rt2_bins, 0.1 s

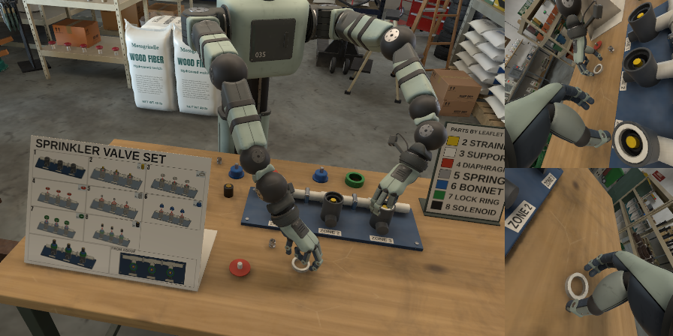R 671 -115 26, -1 -1 -100, 83 56 -2, 55, tips 12 6 105, 20 73 105, 5 73 106, -8 34 56. L 646 112 116, 0 -1 -100, -35 94 -1, 49, tips 13 -8 105, 20 -70 106, 5 -70 106, -9 -34 56. Base. Camera 1171 -449 707, -76 30 -58, 33 94 4

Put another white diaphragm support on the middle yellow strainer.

0 128 128 125 128 128 128 110 128 129 128 128 127 128 128 128 128 128 128 128 128 128 128 128 128 128 98 128 128 128 128 128 128 128 128 128 128 128 128 128 128 128
